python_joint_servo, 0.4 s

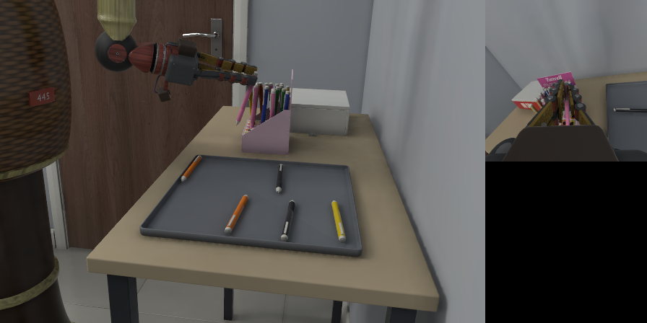R joints -20 17 86 81 -19 -81 18, 512 277 179, 75 63 -21, 55 -77 -32, 9. Torso joints 420. Base. Camera 893 -656 347, -36 87 -34, 92 39 2
arm.servo_j([-0.357, 0.294, 1.499, 1.411, -0.338, -1.416, 0.312])
arm.gripper.move(0.009)
torso.move(0.420)
base.move(0.000, 0.000, 0.000)

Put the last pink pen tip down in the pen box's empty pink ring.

arm.servo_j([-0.325, 0.516, 1.486, 1.218, -0.541, -1.692, 0.016])
arm.gripper.move(0.000)
torso.move(0.418)
